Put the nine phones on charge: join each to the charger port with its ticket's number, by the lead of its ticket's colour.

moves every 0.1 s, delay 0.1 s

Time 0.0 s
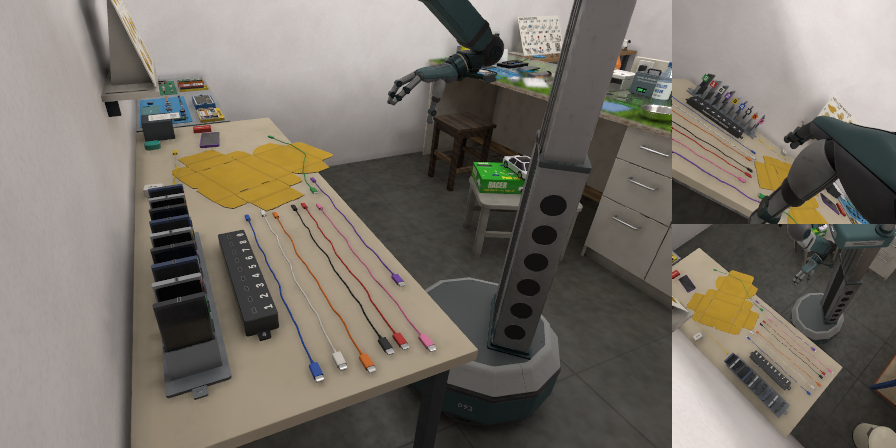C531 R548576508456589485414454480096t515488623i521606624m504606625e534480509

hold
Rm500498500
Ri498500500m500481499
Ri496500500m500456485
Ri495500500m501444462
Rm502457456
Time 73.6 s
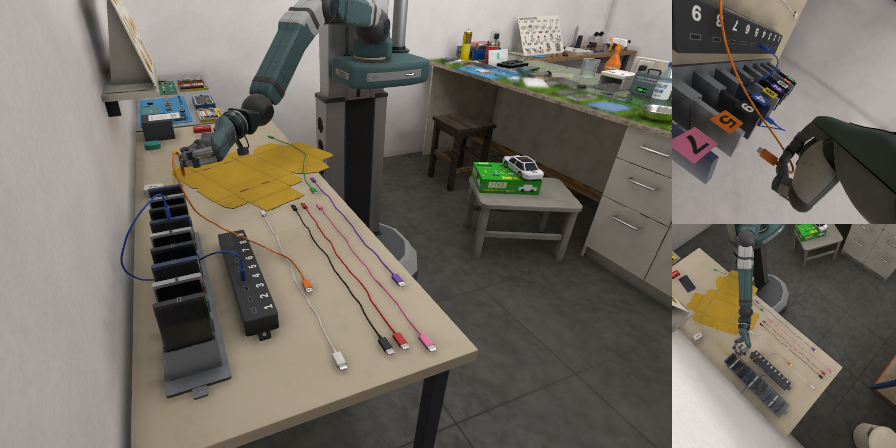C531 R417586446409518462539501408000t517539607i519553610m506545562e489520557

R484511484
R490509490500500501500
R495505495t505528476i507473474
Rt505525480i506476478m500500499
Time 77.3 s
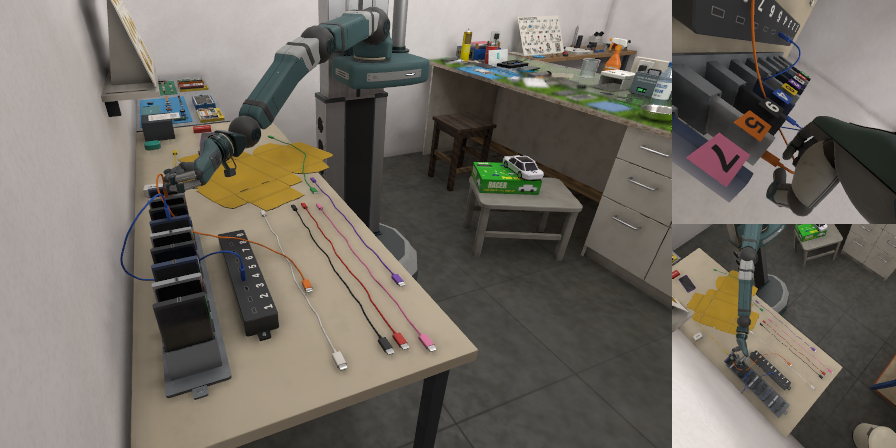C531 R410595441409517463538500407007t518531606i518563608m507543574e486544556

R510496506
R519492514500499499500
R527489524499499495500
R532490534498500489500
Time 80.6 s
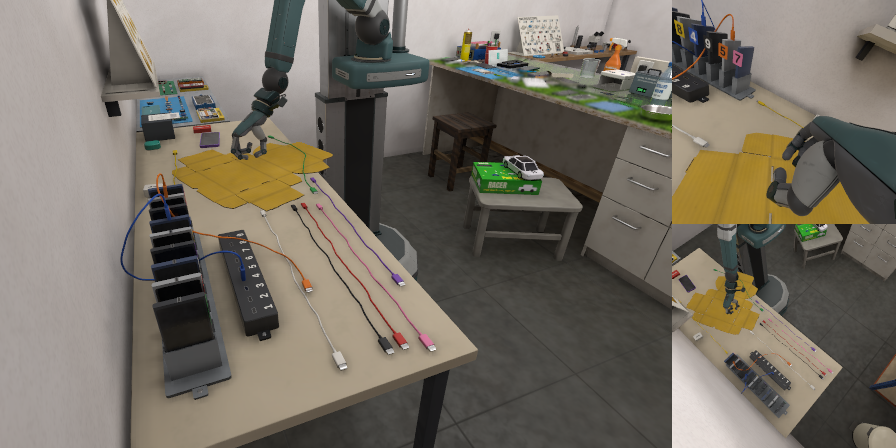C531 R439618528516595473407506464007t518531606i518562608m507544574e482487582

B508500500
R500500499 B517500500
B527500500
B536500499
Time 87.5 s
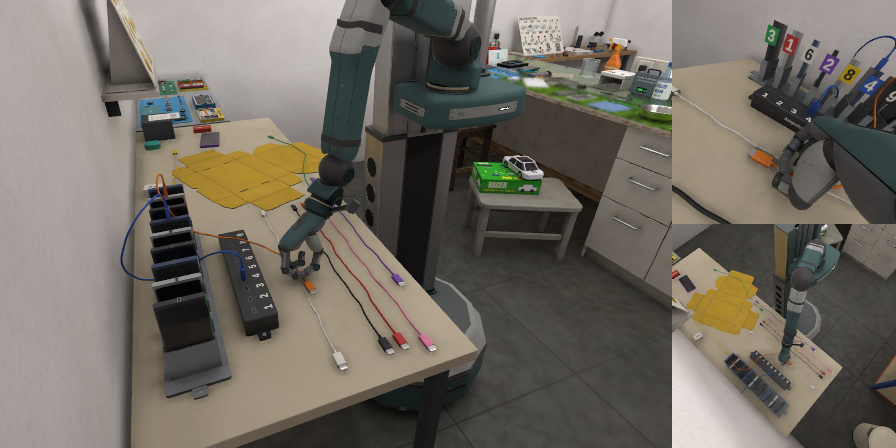C531 R484639419516595474408505460000t518540605i520555606m507543570e519506467

R503498493500499500500t500491501
R503501492499499500500
R503503492
R503505494
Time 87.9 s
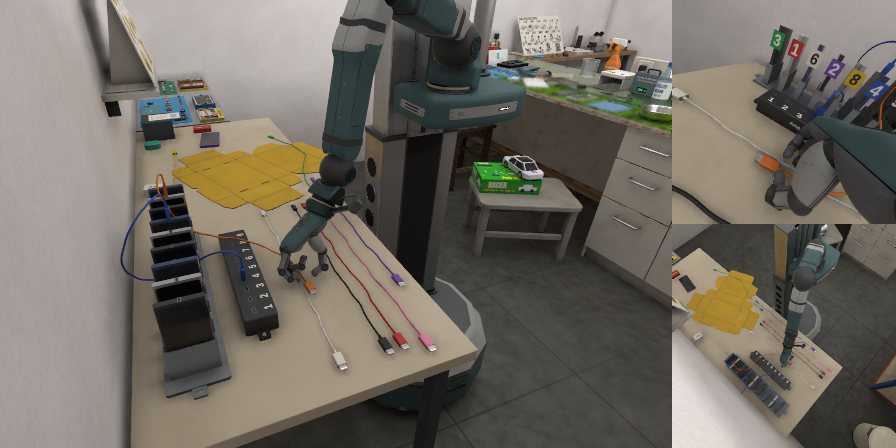C531 R486639416517595474409505459012t518528607i517566608m507544574e521506466

R502508498
R504507501500500500500
R508504503500499500500
R512502505
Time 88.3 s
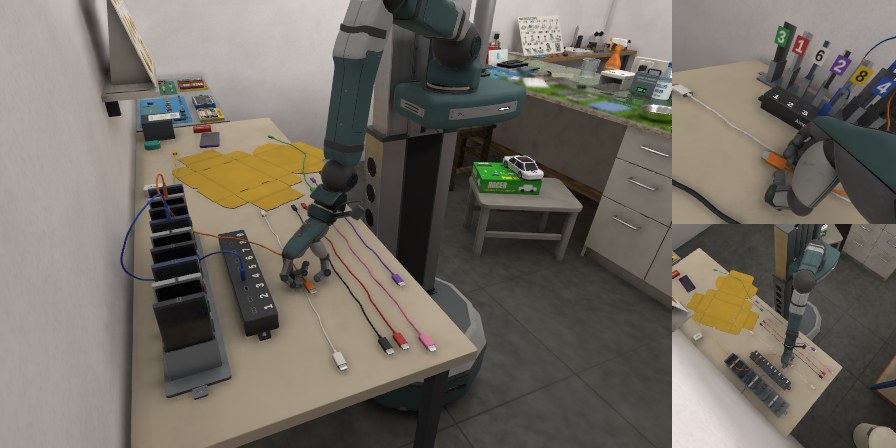C531 R488642416517595474409505458012t518528607i517566608m507544574e521507465

R514501506500499500500
R513498506i500499500
R510493505t500503500i500497500
R503490507t500505498i501496498m500500499
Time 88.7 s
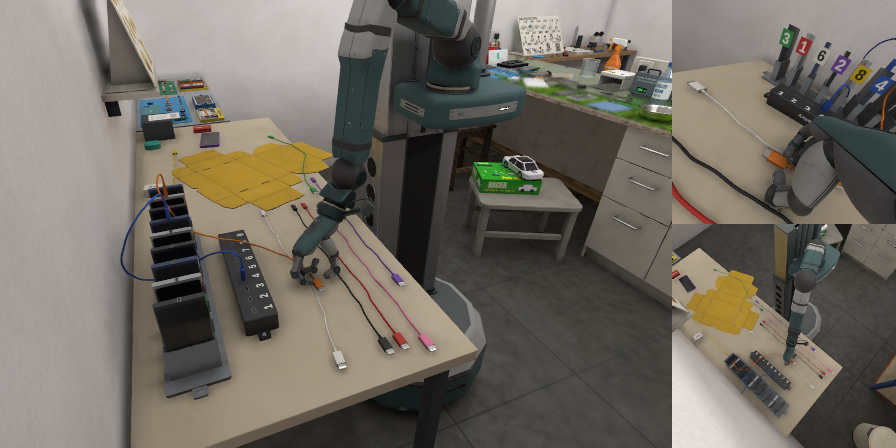C531 R492641418518595474410505457012t518528607i517566608m507544574e522506465

R496489510501502500500t500501500i500498500m499500500
R494492509t500504498i501495498m500500499
R496497504500501500500t500498501i500500501m500500501
Rt500504498i501495498m500500499
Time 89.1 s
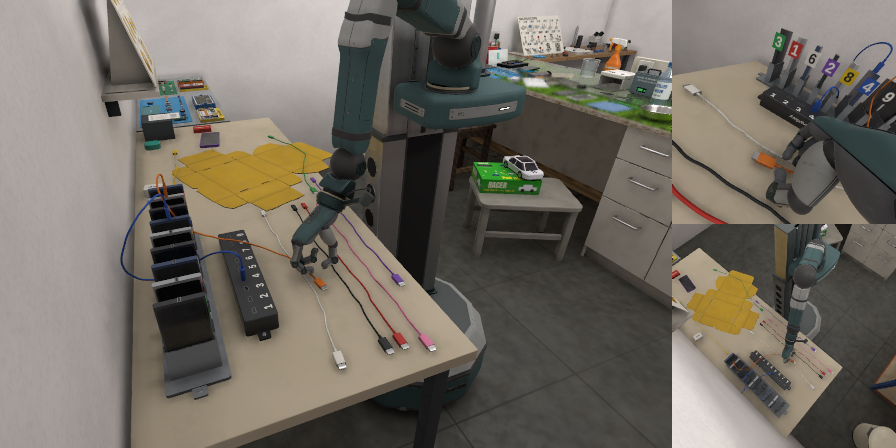C531 R491637422517595474409505459006t518532605i518561607m506544574e522502467

R500500500t500499501i500501501m500500501
Rt500504499i500496499m500500499
R500500491500499500500t500499501i499502501m500500501
R499501479500498500500
R499501470500496500500
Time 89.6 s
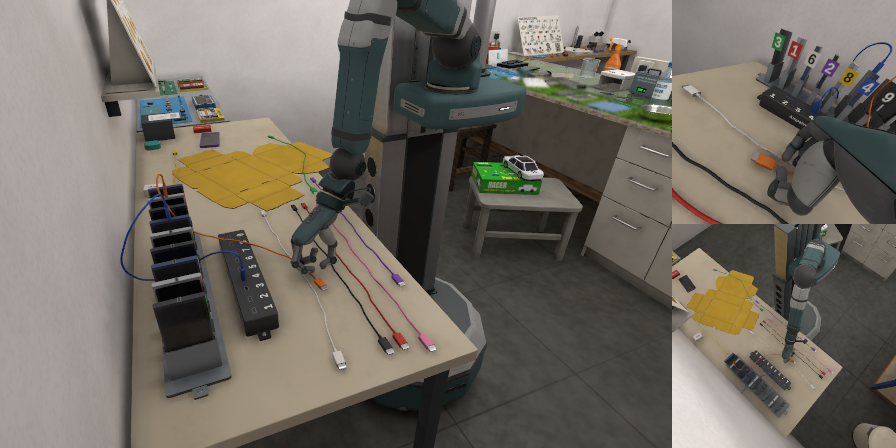C531 R491637420517595474409505458003t518534605i518560607m506544574e522502467

R499502467500496500500
R499505473500497500500
R499508484
R500510493500499500500
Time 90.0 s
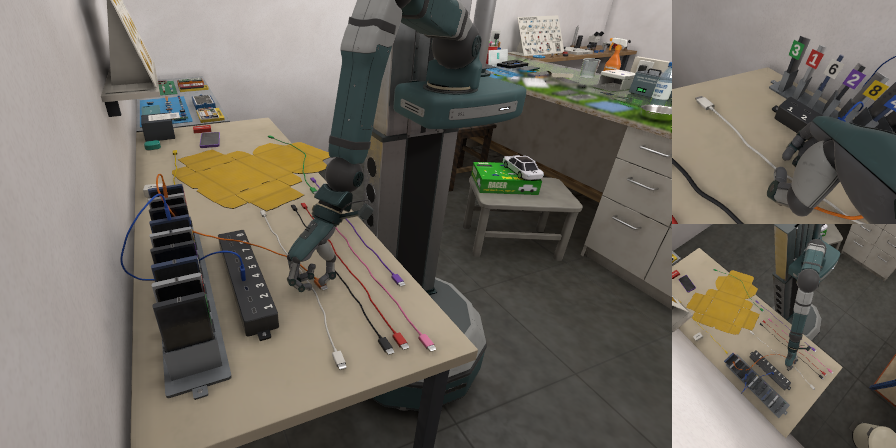C531 R490639408519595475412506454006t518532606i518562607m506544575e524506463

R499509498500500500500
R494506498
R488502497500502500500
R486498497
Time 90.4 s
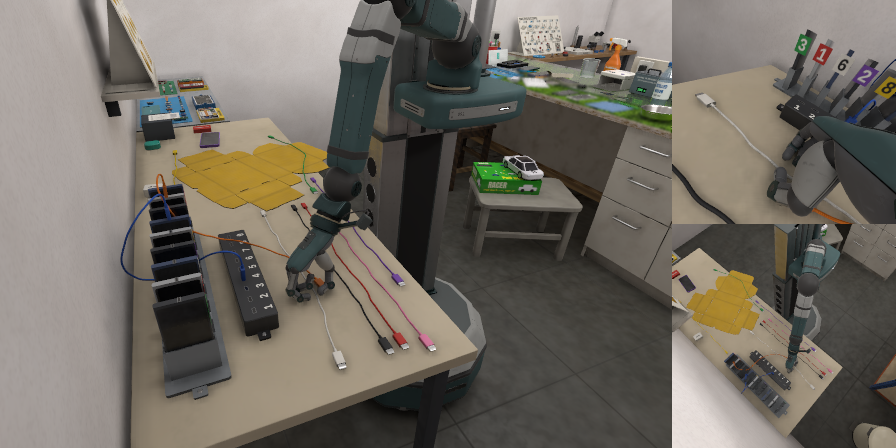C531 R489642406519595476412506453006t518532606i518562607m506544575e524510461

R487496498500502500500
R493492506
R501488516500502500500
R507488526499502500500
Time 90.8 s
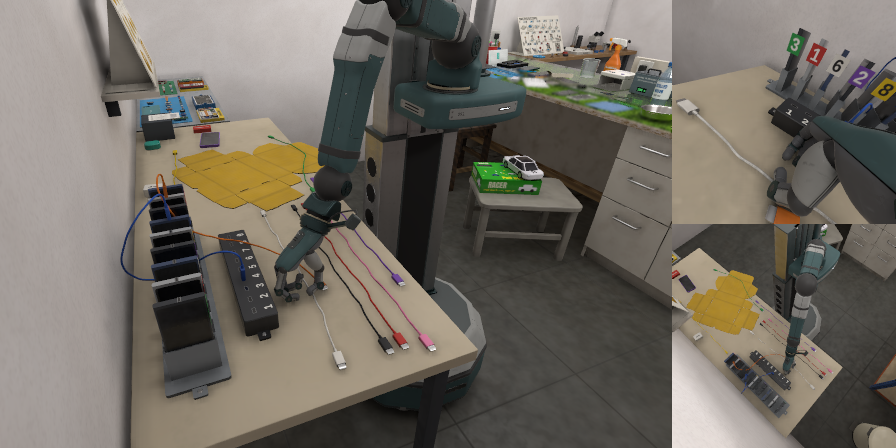C531 R485640407519595475410506456006t518532606i518562607m506544575e522508464

R511493533500503500500
R510497531500503500500
R508498524500502500500
R505499515
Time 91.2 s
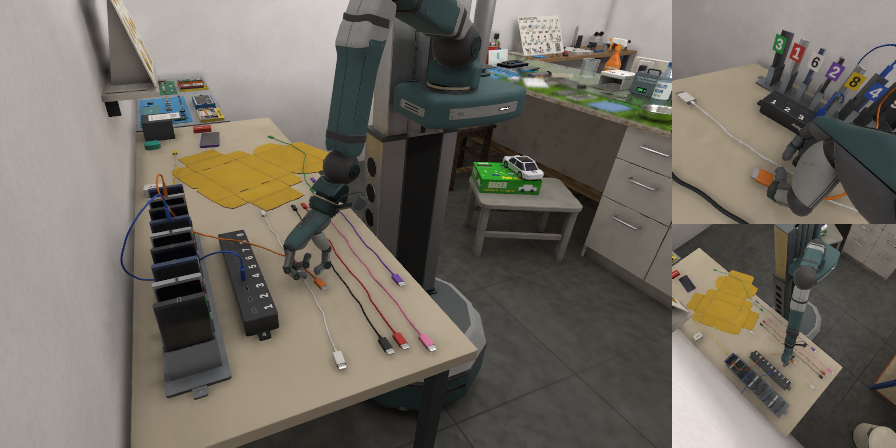C531 R488637418517595474409505459006t518532606i518562607m506544575e522503467

hold
hold
R500503497504496500500
R501507495507492499500
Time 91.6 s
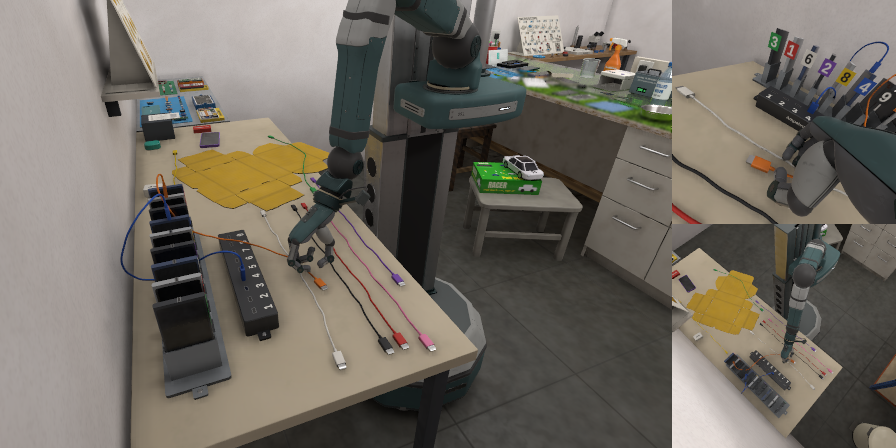C531 R489637422517595474408505460006t518532606i518562607m506544575e522502468

R502510496507493499500
R501512497504495500500
R500510499
R500507500
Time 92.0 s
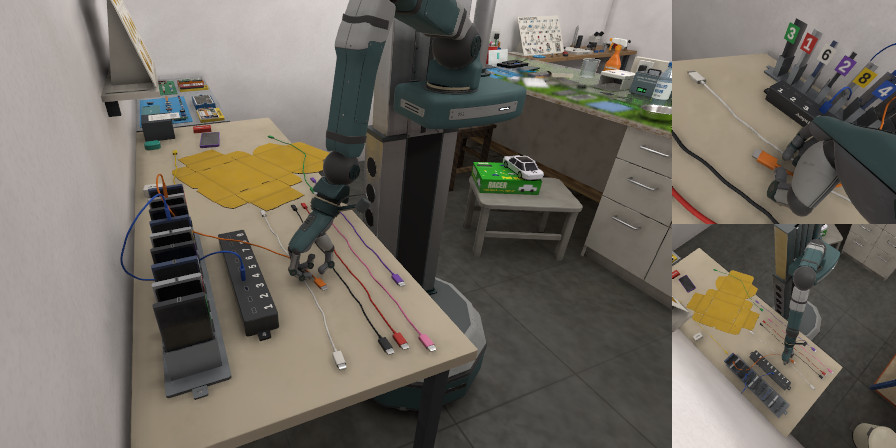C531 R490642420519597484413510452006t518532606i518562607m506544575e521505466

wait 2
Ri500500501
hold
Rt500505501i501496501
Rt500505500i501495500
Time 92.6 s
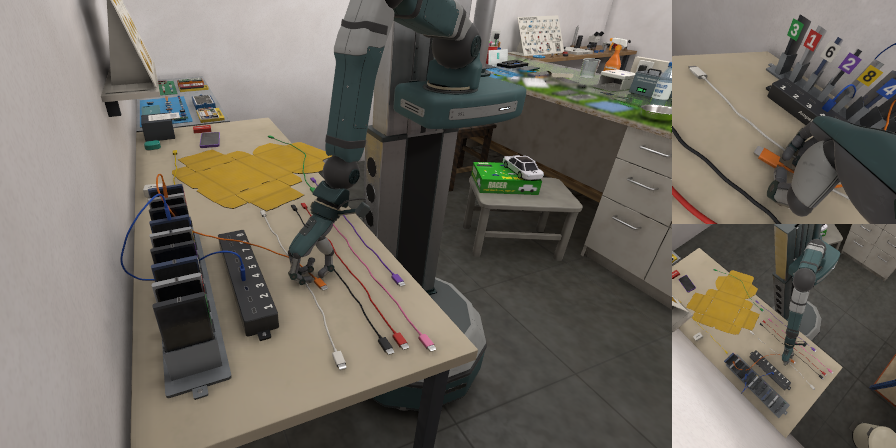C531 R490642420519597484413509452005t518533606i518561608m506544575e521506466

R501502500t500504500
R501502500t500502500i500495500
Ri500495500
Rt500501500i500495500
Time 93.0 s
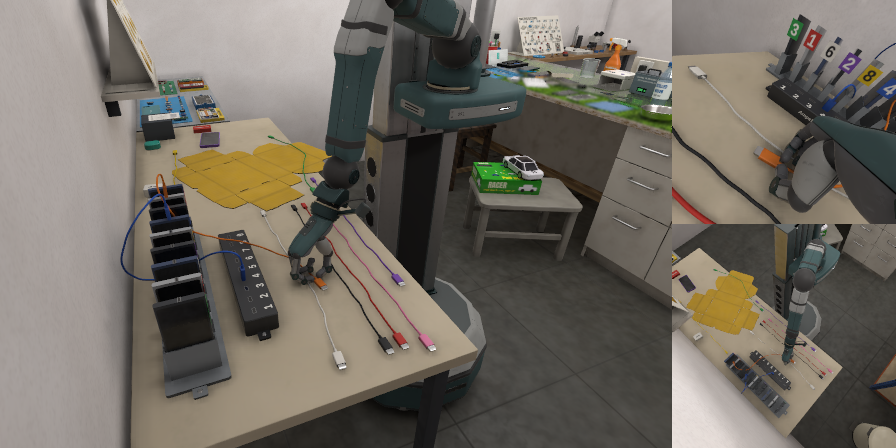C531 R490642420519597484413509452000t518537607i519557608m506544575e521506466

Rt500496500i501495500
Ri501495500
Rt500503498i500497498m500500499
Rt500506498i500498498m500500498
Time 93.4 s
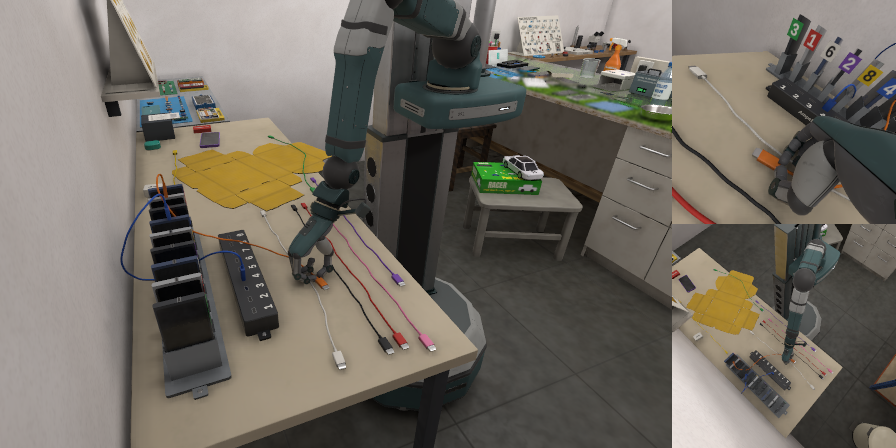C531 R490643420519597484413509452000t518534606i520551608m506544574e521506466

hold
R500500500m500500498
Rt501505498i501497498m500500498
Rt501506498i501496498
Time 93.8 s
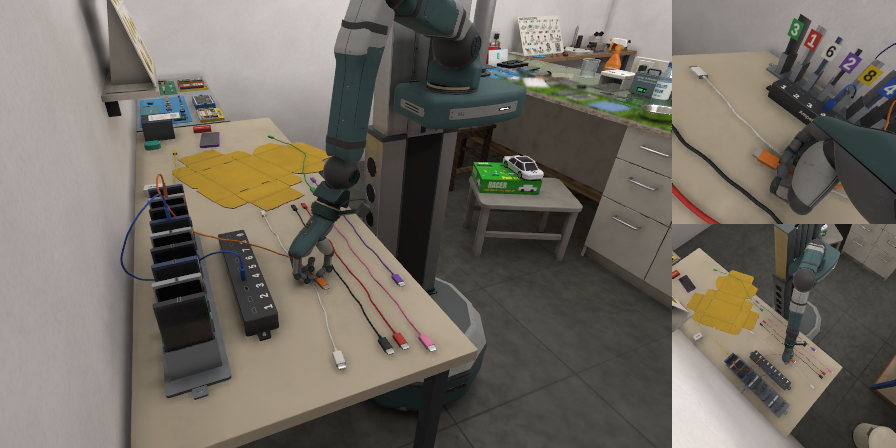C531 R490643420519597484413509452000t517537606i519552607m506544572e521506466

R500500500t501507497
Ri501495497m500500499
Rt501508496i501494496
hold
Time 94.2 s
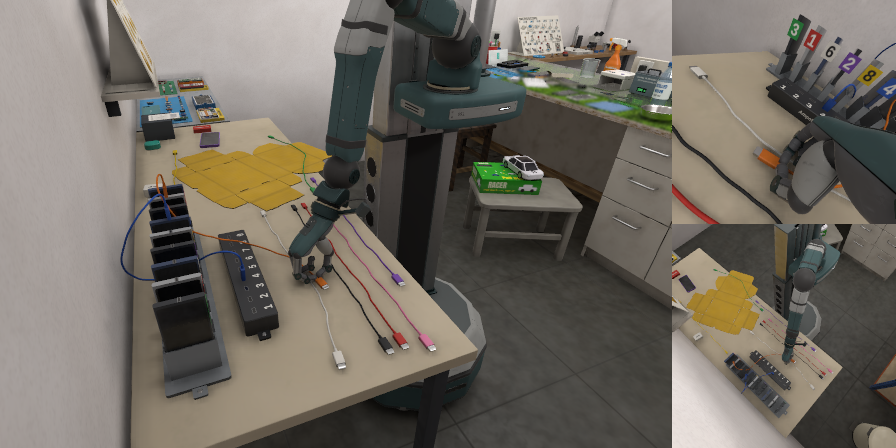C531 R490642421519597484413509452000t518538606i520552608m506544571e521506466

R500500500t501509496i501493496m500500499
R500499500
R500497500t501510495i501491495m500500499
R500495500
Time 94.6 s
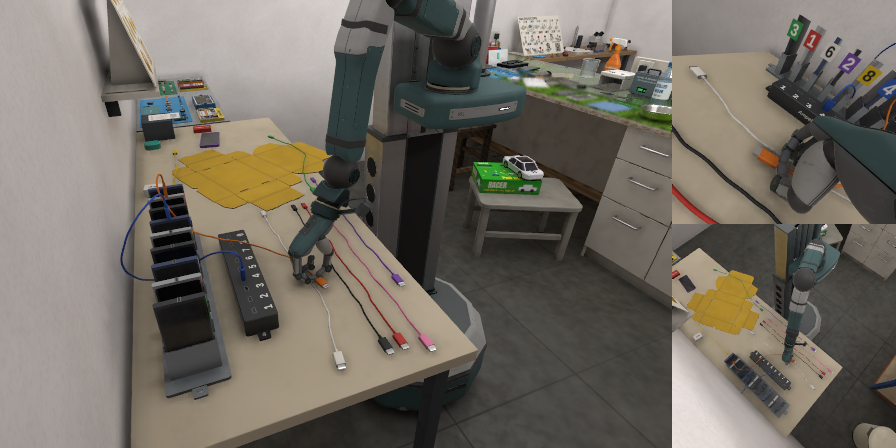C531 R490642421519597484413509452000t518538606i521553608m506544570e521505466

R500490500t501511494i501490493m500500499
R500485499500499500500
R500481498501495504500t502512493i503488492
R500478497501489509500
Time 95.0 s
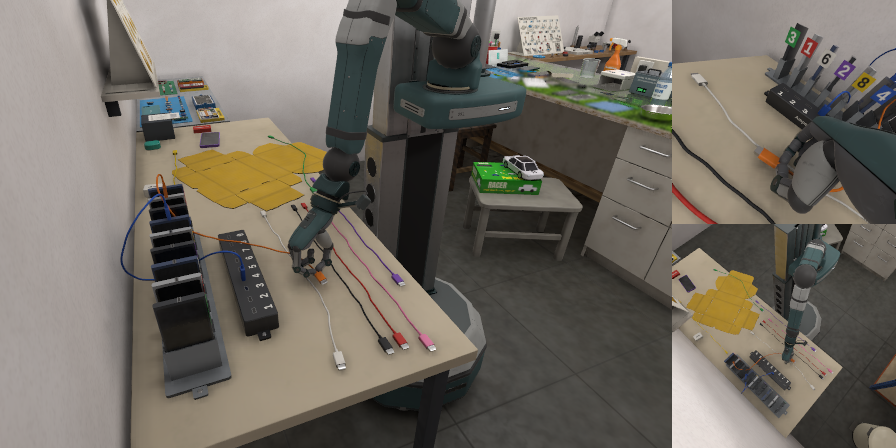C531 R490637420518597485413509451000t518538606i519553608m507544569e522502467

R501474495501484513500t502513492m500500499
R502470494502482515500t502514492i503487491
R502469493502481517500
R502472493502481518500t502515491i503486490
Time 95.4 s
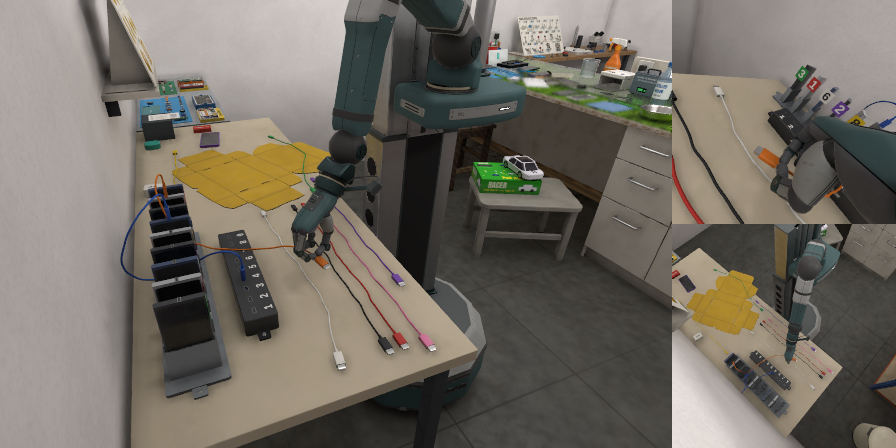C531 R489624418498599490430491429000t518538606i519553608m507544568e528492470

R502475492503482518500
R502476491503482519500t502516490i503485489m500500499
R502479491503483519500
R502482491503484519500t502517489i503484488
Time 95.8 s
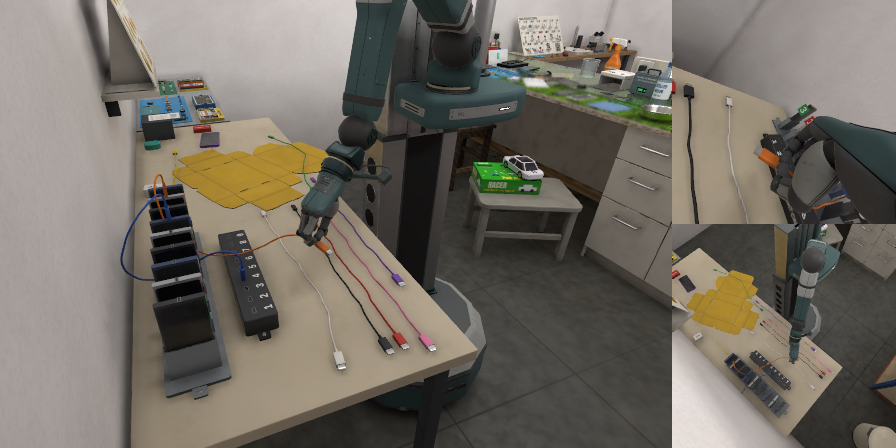C531 R489613415473596490456478413000t518538606i519553608m507544567e532486472

R501484490503484520500
R501486489504484521500t502518488i503483487
R501488489504485521500
R501489489503486522500
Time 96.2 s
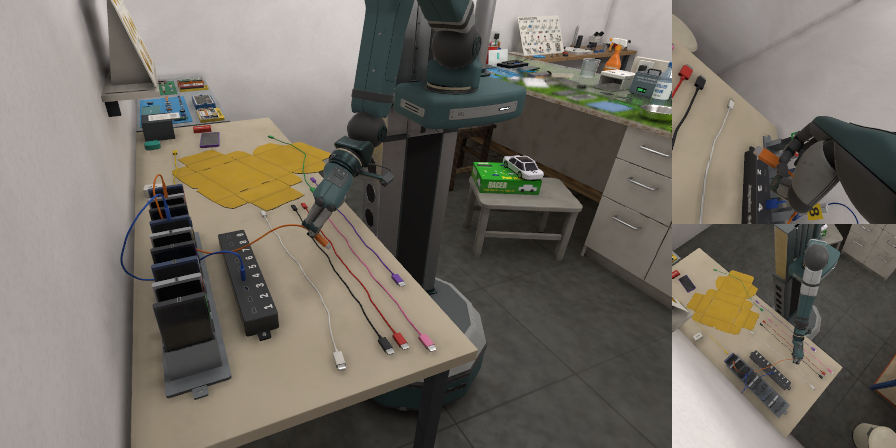C531 R489607411451586486482474405000t518538606i519553608m507544567e534485471

R501490489503487522500t503519487i504482486m500500499
R501491489504488522500
R500491488504488523500t503520486i504481485
R500491488503489524500
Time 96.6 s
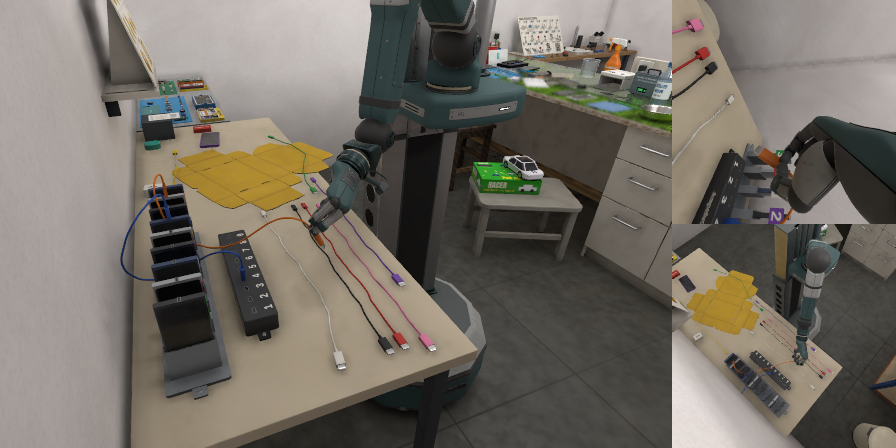C531 R488602405426563477512478403000t518538606i519553608m507544566e536487468

R500491489503490524500t503521485i505480484m500500499
R500491489504491524500
R500491489504492523500t503522484
R499492490503494522500t503523484i505479483
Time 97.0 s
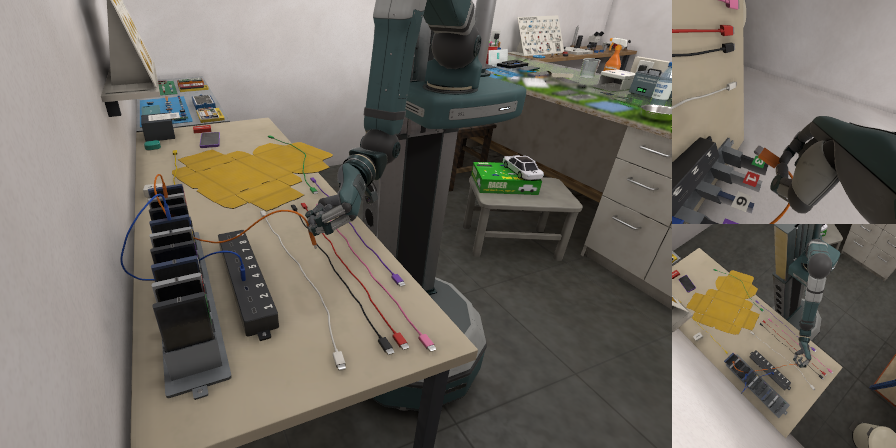C531 R487597400413539469529489405000t518538606i519553608m507544566e536491465

R499494492502496518500
R500496494502497513500t504524483i506478482m500501499
R500498497t504524482i506477481
R500499499500500502500
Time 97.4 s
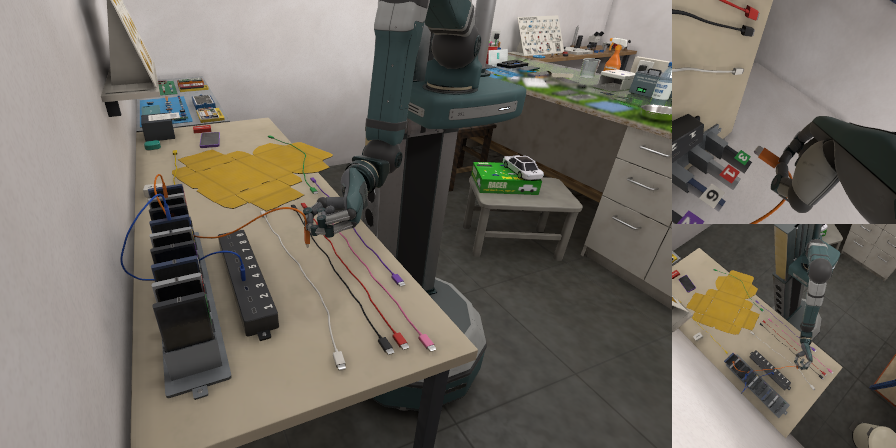C531 R487594397408519465536500407000t518539607i519553609m507544565e536494462

Rt504525481i506476480
Rt504526480i506476479
hold
R500500500500500500500t505527478i507475477m500500499
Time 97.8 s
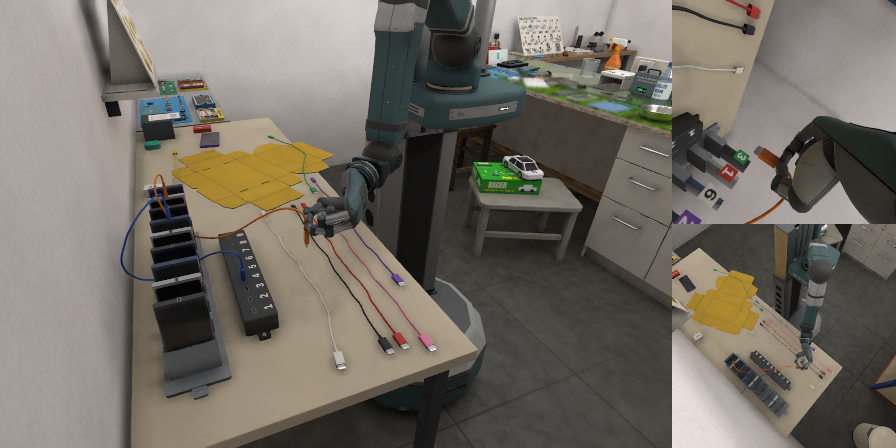C531 R487594397408518465536500407000t518539607i519553609m507545565e536495462

B495500501
B485500502
Rt505528477i507474476 B474500503
B464500504
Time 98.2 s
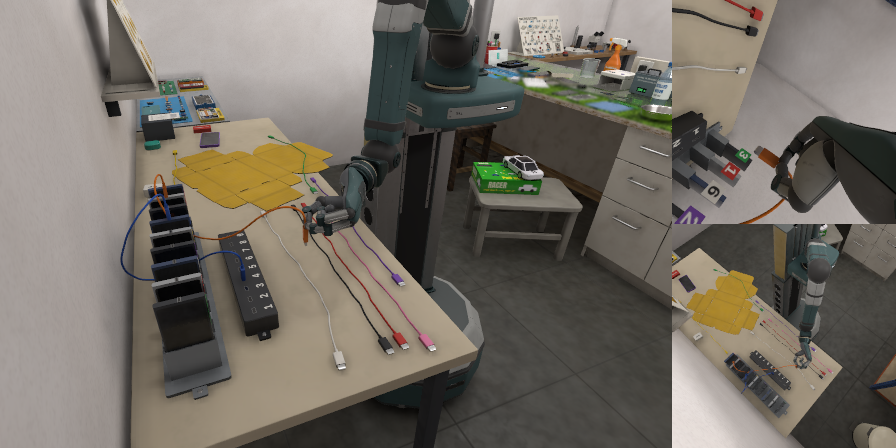C531 R485594402408518464536500407000t518539607i519553609m507545564e534495467

Rt505529476i507473475m500500499 B455500505
B447500507
B442500507
Rt505529475i507472473 B437499508
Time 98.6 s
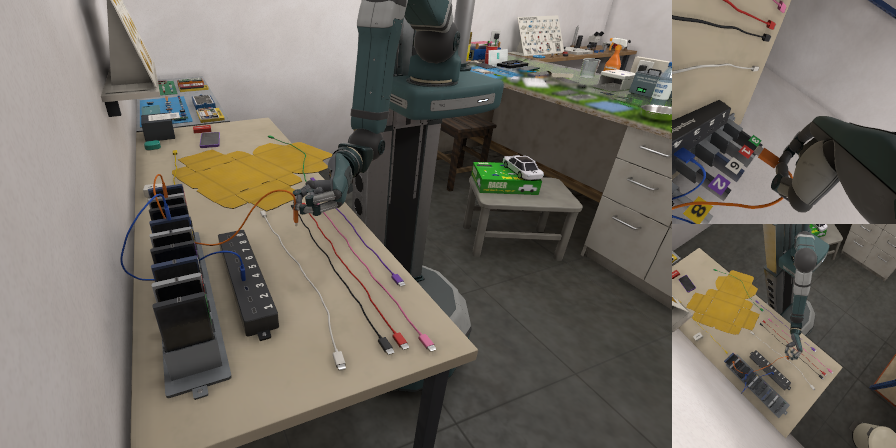C531 R479594421409518463538500407000t517539607i519553609m507545563e526495487

B434499508
B432499507
B433500506
B435500507
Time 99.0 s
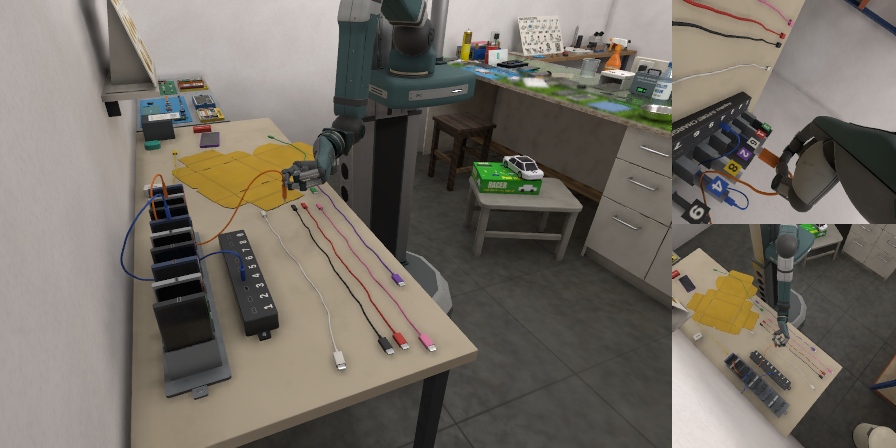C531 R471594442410518461540500408000t517540607i519553609m507545563e519495506

B439500507
B444499507
B451500506
B460500504
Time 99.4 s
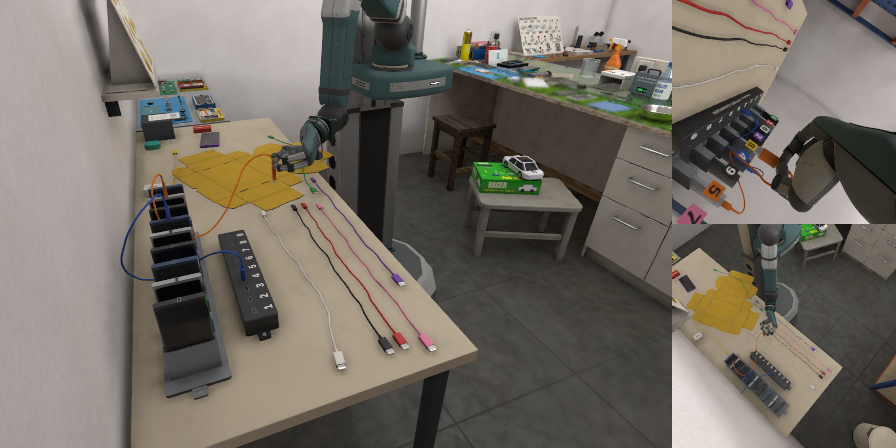C531 R464594464411518459542500409000t517540607i519553609m507545563e509495529

B469500503
B479500503
B490500501
hold
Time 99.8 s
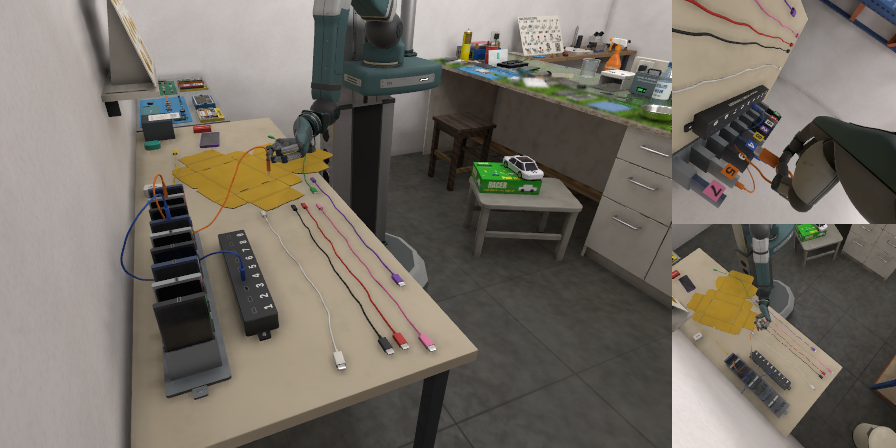C531 R459594475411518458543500410000t517540607i519553609m507545563e503495543

hold
hold
hold
hold
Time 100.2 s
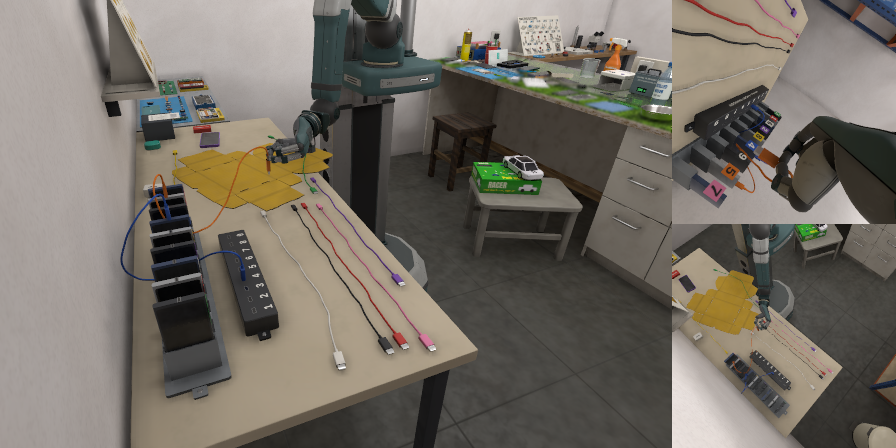C531 R459594474411518458543500410000t517540607i519553609m507545563e503495542

hold
hold
hold
R499500486501499500500
R499500470501498499500
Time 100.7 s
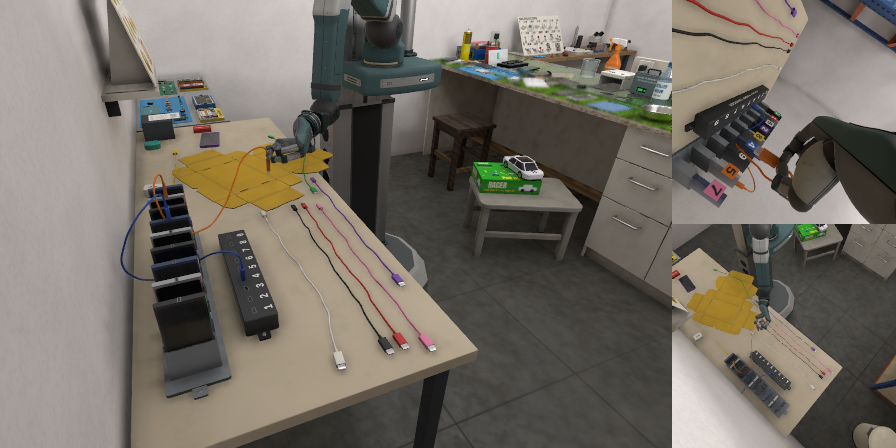C531 R459594474411518458543500410000t517540607i519553609m507545563e503495542

R499500458501497499500
R499501452502496499500
R500500448503496498500
R500500446502496498500
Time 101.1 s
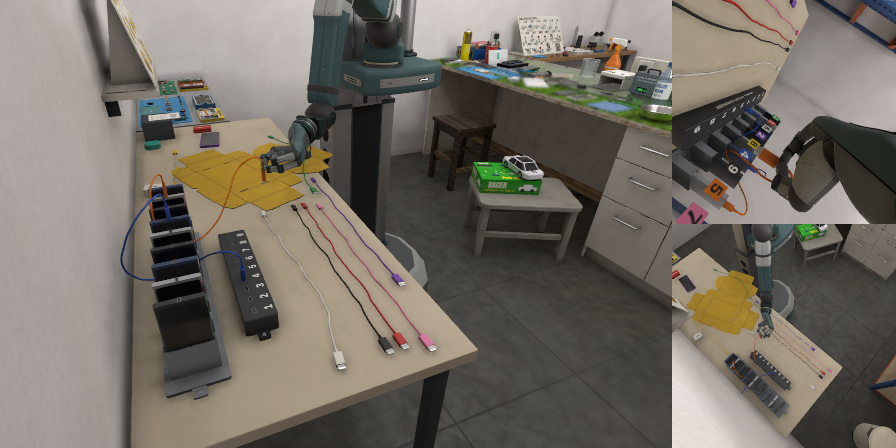C531 R458594455413520454547502412000t517540607i519553609m507545563e506500538

R500502445502497499500
R499506446502497499500
R495513450502498499500
R492522455502499499500
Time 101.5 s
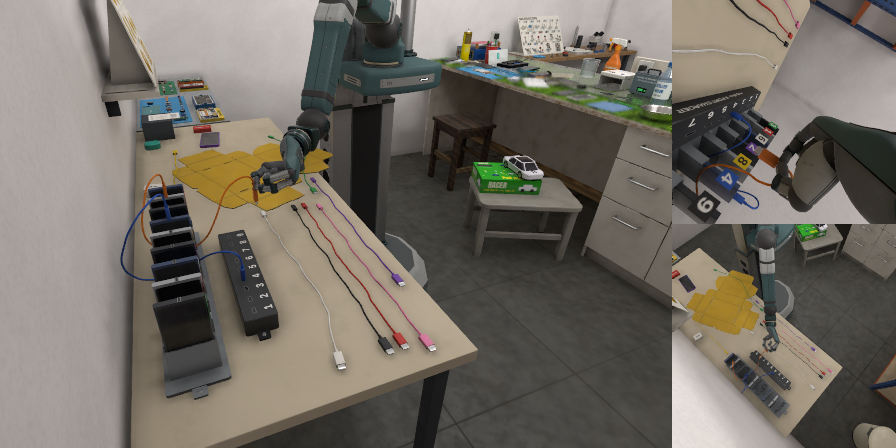C531 R457595435416523452550503414000t517540607i519553609m507545563e507508534

R489532465
R488538476
R490537485
R493533491500500500500
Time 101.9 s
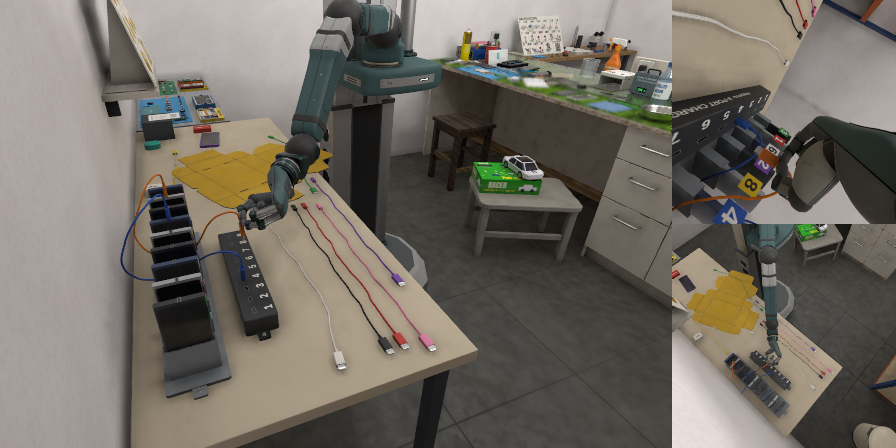C531 R452608419416525452551505414000t517540607i519553609m507545563e505529528

R497525495
R499517497
R500508499
hold
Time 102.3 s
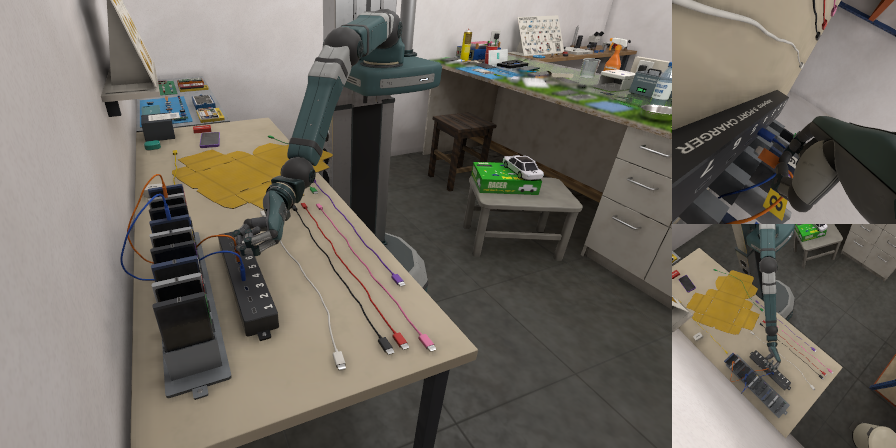C531 R450619416416525452550505414000t517540607i519553609m507545563e504544528

hold
R501501499
R501503498
R500504499
